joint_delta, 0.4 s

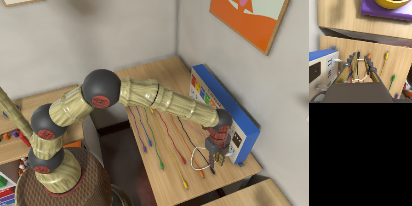R joints 25 26 22 75 -4 52 67, 648 -300 129, 4 -9 -100, -100 -1 -4, 25. Torso joints 72. Camera 242 -584 989, 29 62 -72, 88 -48 -6

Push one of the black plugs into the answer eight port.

R495532517490492461609500
